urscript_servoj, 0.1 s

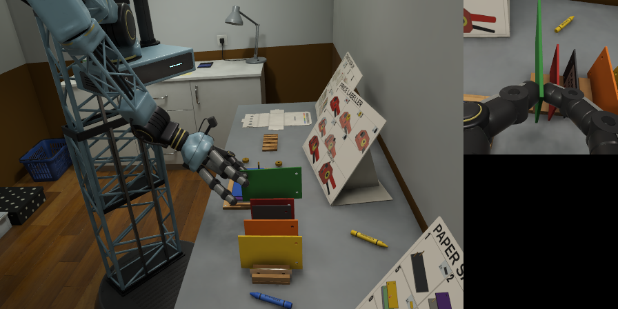R joints 46 62 25 139 -46 -47 52, 577 24 175, 66 51 -55, 64 -77 5, 0, tips 0 -11 175, 30 105 171, 0 9 177, -30 105 171. Torso joints 756. Camera 1268 -627 704, -67 60 -44, 70 71 -9
servoj([0.8001, 1.0811, 0.4321, 2.4301, -0.8068, -0.8250, 0.9084])
rq_move(255)
set_thumb([0.000, -0.011, 0.175])
set_index([0.030, 0.105, 0.171])
set_middle([0.000, 0.009, 0.177])
set_ring([-0.030, 0.105, 0.171])
set_torso([0.756])

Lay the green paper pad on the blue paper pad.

servoj([0.8509, 1.0264, 0.4560, 2.4611, -0.9315, -0.8343, 0.8987])
set_thumb([0.000, 0.011, 0.163])
set_index([0.030, 0.098, 0.176])
set_middle([0.000, -0.025, 0.156])
set_ring([-0.030, 0.100, 0.174])
